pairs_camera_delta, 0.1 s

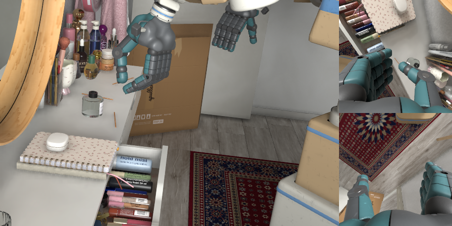R 280 -293 2087, -10 92 39, -74 19 -65, 156, tips 0 -96 181, 43 93 184, 14 93 184, -14 93 184, -43 93 184. L -100 -88 1339, -43 84 33, -82 -52 25, 17, tips 0 23 180, 43 -20 183, 14 -20 183, -14 -20 183, -43 -20 183. Camera 605, 11 -92 -39

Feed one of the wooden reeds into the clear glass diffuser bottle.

R: position x=+0 y=+0 z=+0 rotation rx=+0.0 ry=+0.0 rz=+0.1 | L: position x=+22 y=+4 z=+4 rotation rx=-3.3 ry=+6.0 rz=-4.7 grip=-1 thumb thumb_x=+0 thumb_y=+0 thumb_z=+0 index index_x=+0 index_y=+0 index_z=+0 middle middle_x=+0 middle_y=+0 middle_z=+0 ring ring_x=+0 ring_y=+0 ring_z=+0 little little_x=+0 little_y=+0 little_z=+0
